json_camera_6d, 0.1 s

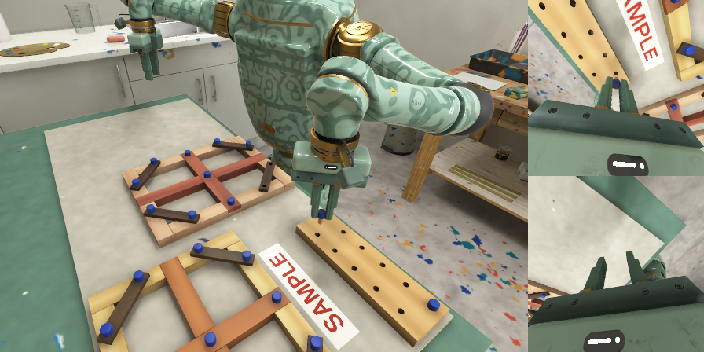R -343 -315 938, -2 80 60, 18 -59 79, 36. L 100 59 525, -1 81 59, -99 -9 12, 13. Base. Camera 454, 1 -80 -60
{"right": {"position": [-0.343, -0.315, 0.938], "rotation": [-0.984, -0.122, 0.128, 0.175, -0.588, 0.790], "gripper": 0.036}, "left": {"position": [0.100, 0.059, 0.525], "rotation": [-0.152, 0.582, -0.799, -0.988, -0.094, 0.119], "gripper": 0.013}, "base": [0.000, 0.000, 0.000]}

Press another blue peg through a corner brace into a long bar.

{"right": {"position": [-0.343, -0.315, 0.938], "rotation": [-0.984, -0.121, 0.130, 0.176, -0.587, 0.790], "gripper": 0.036}, "left": {"position": [0.071, 0.035, 0.557], "rotation": [-0.152, 0.588, -0.794, -0.988, -0.098, 0.117], "gripper": 0.000}, "base": [0.000, 0.000, 0.000]}
